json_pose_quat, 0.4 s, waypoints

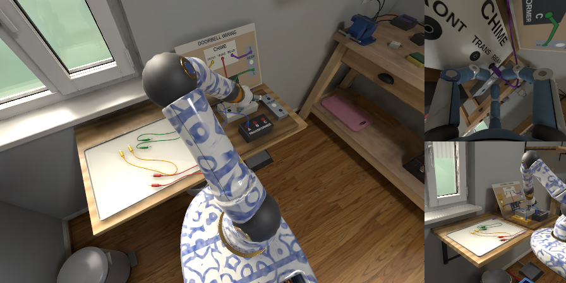R 534 -250 931, 37 -61 -70, 33 -62 71, 24, tips 0 -18 133, 18 11 133, -18 11 133. Base. Camera 6 127 1540, 51 -19 -84, -35 -94 0
{"arm": {"position": [0.534, -0.250, 0.931], "rotation": [0.372, 0.892, 0.232, 0.109], "gripper": 0.024, "thumb": [0.000, -0.018, 0.133], "index": [0.018, 0.011, 0.133], "middle": [-0.018, 0.011, 0.133]}, "base": [0.000, 0.000, 0.000]}

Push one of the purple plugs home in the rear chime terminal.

{"arm": {"position": [0.543, -0.263, 0.929], "rotation": [0.109, 0.959, 0.261, 0.026], "gripper": 0.010, "thumb": [0.000, -0.012, 0.129], "index": [0.009, 0.005, 0.127], "middle": [-0.009, 0.005, 0.127]}}
